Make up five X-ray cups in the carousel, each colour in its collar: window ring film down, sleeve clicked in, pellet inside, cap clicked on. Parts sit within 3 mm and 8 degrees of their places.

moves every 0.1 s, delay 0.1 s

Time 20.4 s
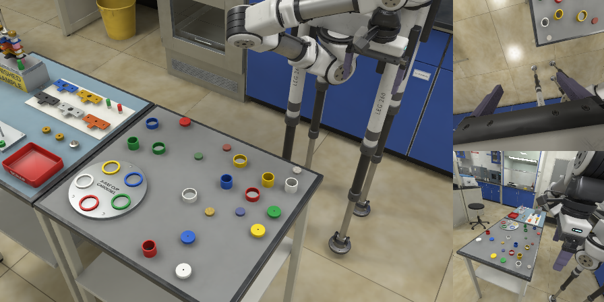C543 R582666485500600500414500552110e507646517

hold
B500498500
B501493500
B502487500
B504480500
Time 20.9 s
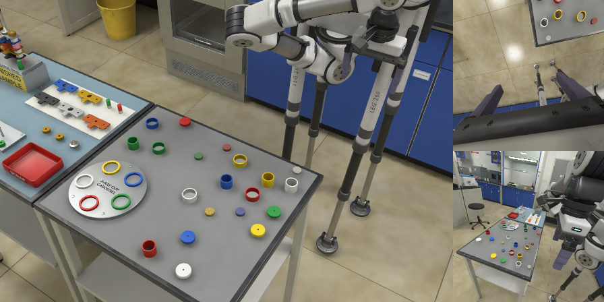C543 R580666486499600500414499552110e505646518

B505474500
B505469500
B505465500
B506462500
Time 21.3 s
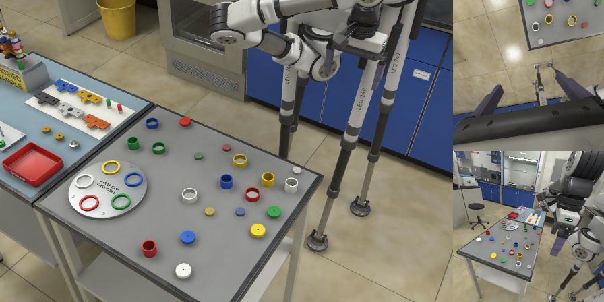C543 R568666491499600500414499552110e493646523

B507459500
B507458500
B507459500
B507460500
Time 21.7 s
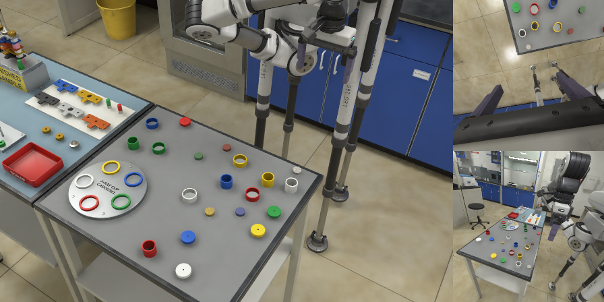C543 R551666497500600500414500552110e476646529

B506462500
B506465500
B505470499
B504475500
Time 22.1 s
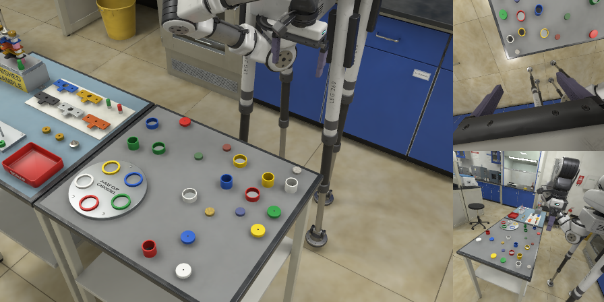C543 R537666503500600500414500552110e462646535

B503481500
B502487500
B501494500
hold
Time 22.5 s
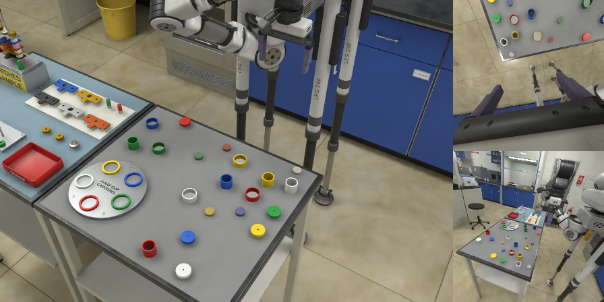C543 R531666506500600500414500552110e456646538

hold
hold
hold
hold
hold
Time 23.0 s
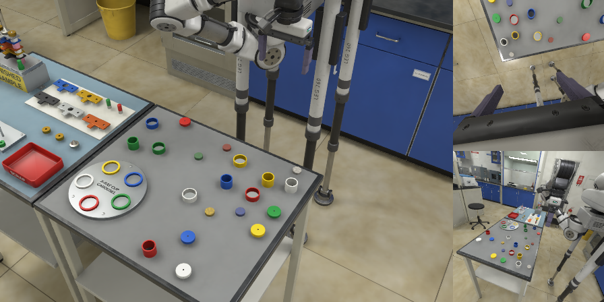C543 R531666505499600500414500552110e457646537

R496509499500501500460
R491519497500502500460
R486530494500502500460
R482539493500503500460
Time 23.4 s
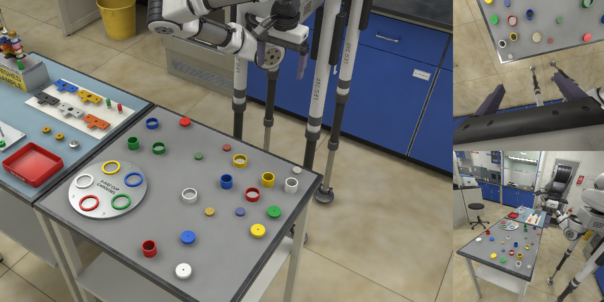C543 R528674504499600500415500553087e453650538

R480544493500503500467
R479545492500503500500e482529511
R480546492500504500500e484519520
R480546492500504500500e487511525
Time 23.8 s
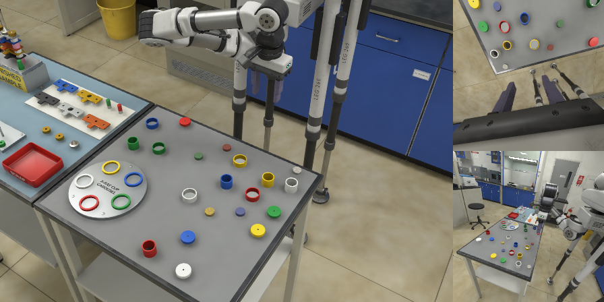C543 R520693501500600500418499558054e445662543

R479545492500504500500e487515522
R478545492499504500500
R480546492499504500500
R482546493500503500500
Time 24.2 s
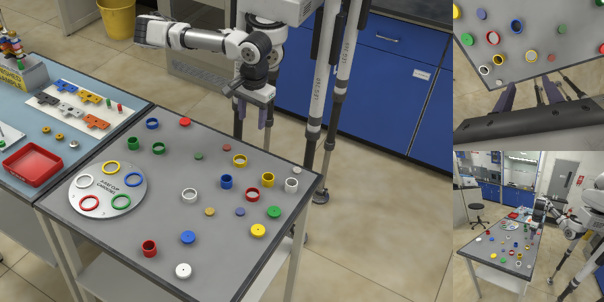C543 R511713497500600500422500562054e440671551

R484546494500503500500
R487544496500503500500
R492534498499503500500
R496523499
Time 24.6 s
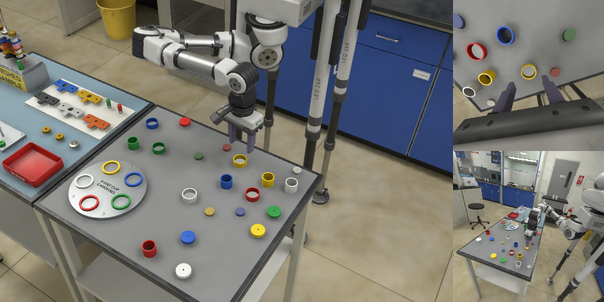C543 R506731495500600500425500566054e437681554

R499512499500501500500
hold
R500500500
hold
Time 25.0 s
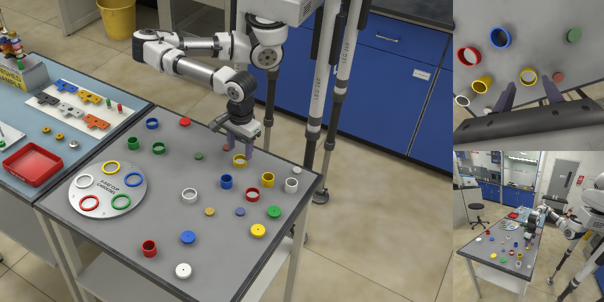C543 R505734495500600500425500567054e437682554

R500501500
R501506500
R502512501
R501515501
R500514500
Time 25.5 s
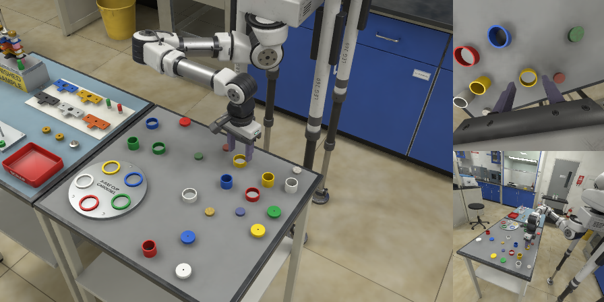C543 R506737495500600500425500566054e437684554

R500510500
R500506500500500500482
R500503500
hold
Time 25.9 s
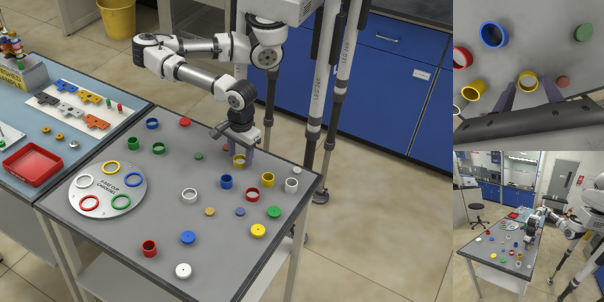C543 R506741495500600500425500567054e437686554

R500501500
hold
R500500500
hold
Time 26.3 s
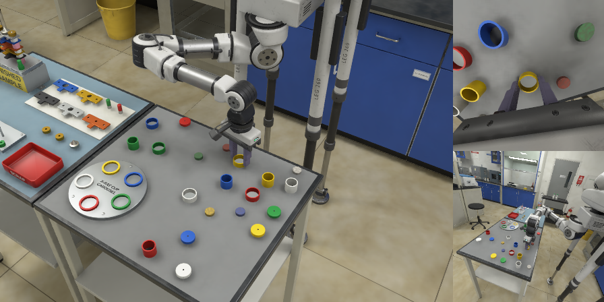C543 R506741495500600500425500567039e437686554

hold
R500500500500500500496
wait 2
R500494500
R497488500
R483485498
R466486497
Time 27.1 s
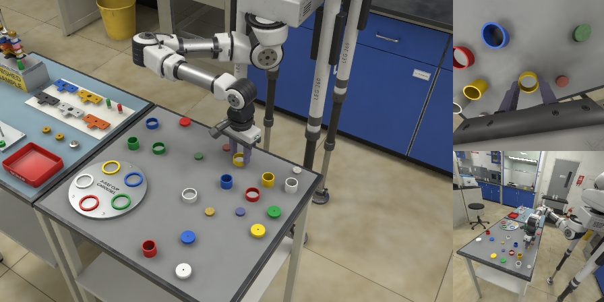C543 R505738495500600500425500566039e437684556

R453490496
R448495495
R446497495500500501500
R446498495
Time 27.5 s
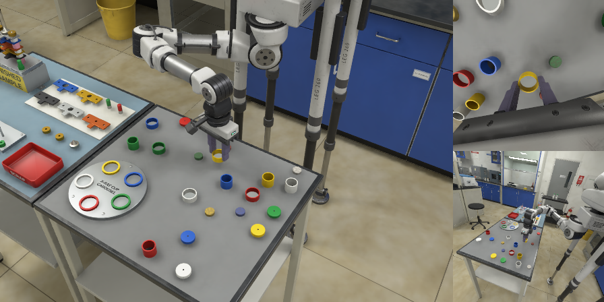C543 R485734493501600500425500567039e435685569

R445498495
R445498495
R446498495499500501500
R446498495
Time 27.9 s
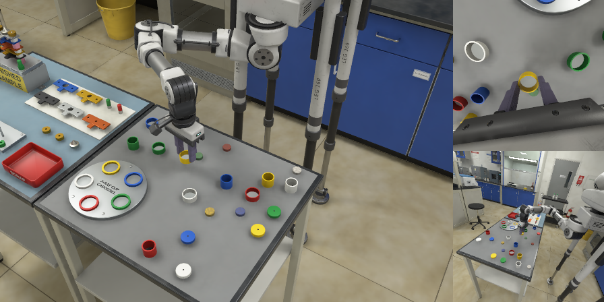C543 R462733491501600501425500566039e435687577

R446497495
R446497495
R446498495
R446498495
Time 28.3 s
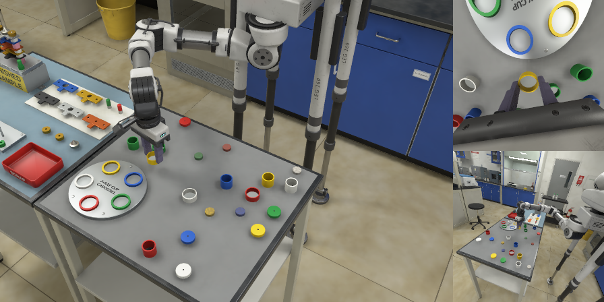C543 R439732488501600500425501566039e435687578

R448499495
R453500495
R464504496
R476506497
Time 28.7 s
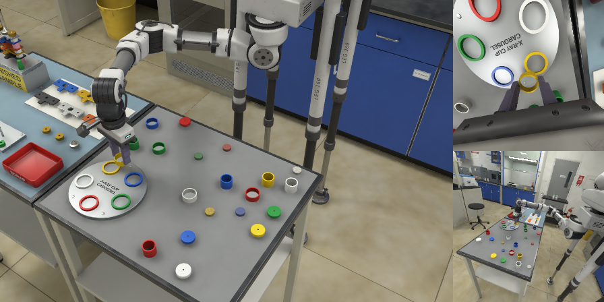C543 R418732486501600500425501566039e435686574

R489504498500500501500
R497501499500500501500
hold
hold
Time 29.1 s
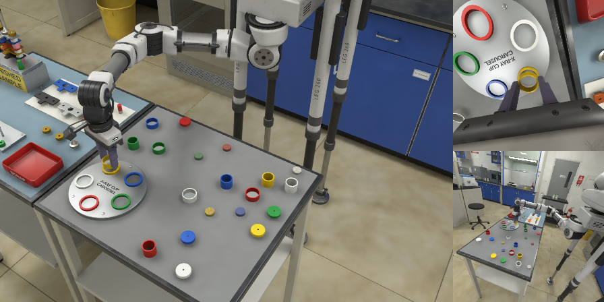C543 R414734485500600500425500566039e435687573

R501504500
R501507500
R501507500
R500504500
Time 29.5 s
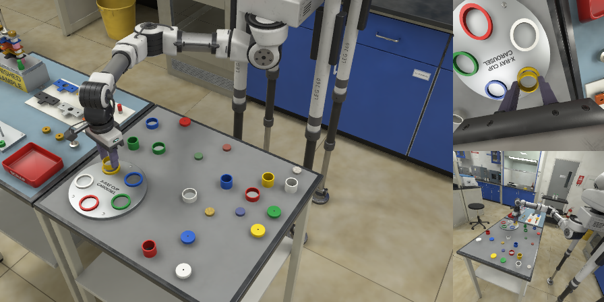C543 R414736486500600500425500566039e435688573

R500503500
R500503500
R500503500
R500503500
